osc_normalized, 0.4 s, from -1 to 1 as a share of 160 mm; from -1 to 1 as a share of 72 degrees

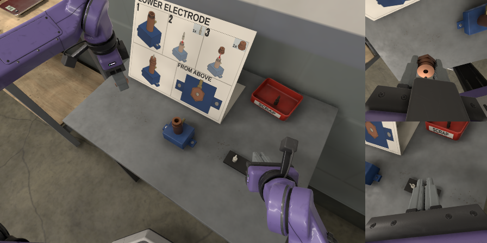R 543 -238 102, 64 28 -71, 40 -92 0, 6. L 567 191 179, 0 0 -100, -61 -80 0, 34. Base. Camera 293 -186 636, 43 29 -86, 46 -89 -7

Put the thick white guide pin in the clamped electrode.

[0.017, 0.381, 0.332, 0.000, 0.001, 0.097, 1.00, 0.000, 0.000, 0.000, 0.000, 0.000, 0.000, 0.99, 0.000, 0.000, 0.000]
